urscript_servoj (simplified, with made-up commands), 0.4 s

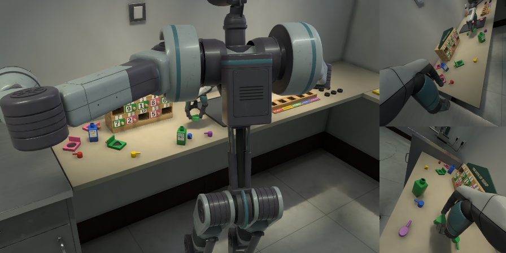R joints 77 40 -79 114 77 -55 -23, 527 27 76, -1 0 -100, 0 100 0, 16, tips 21 33 153, 23 83 154, 9 56 79. L joints 105 141 -98 125 114 -52 -48, 206 631 235, 0 0 -100, -93 36 0, 27, tips 21 -25 153, 22 -90 155, 9 -55 93. Torso joints 509. Camera -1004 349 897, 85 -16 -49, -18 -98 2
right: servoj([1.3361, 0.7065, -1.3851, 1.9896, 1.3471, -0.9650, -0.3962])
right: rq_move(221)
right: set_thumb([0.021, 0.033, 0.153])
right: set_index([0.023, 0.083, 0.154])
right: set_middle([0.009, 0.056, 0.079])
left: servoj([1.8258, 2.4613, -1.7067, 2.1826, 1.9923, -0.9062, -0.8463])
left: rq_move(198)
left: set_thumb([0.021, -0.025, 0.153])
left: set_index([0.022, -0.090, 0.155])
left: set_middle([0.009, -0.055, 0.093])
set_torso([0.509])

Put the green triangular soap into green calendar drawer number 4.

right: servoj([1.3578, 0.4818, -1.4315, 1.9225, 1.3179, -1.0105, -0.3846])
right: rq_move(254)
right: set_thumb([0.023, 0.050, 0.149])
right: set_index([0.025, 0.067, 0.150])
left: servoj([1.8269, 2.4619, -1.7083, 2.1819, 1.9932, -0.9060, -0.8482])
left: set_thumb([0.021, -0.026, 0.154])
left: set_index([0.021, -0.090, 0.155])
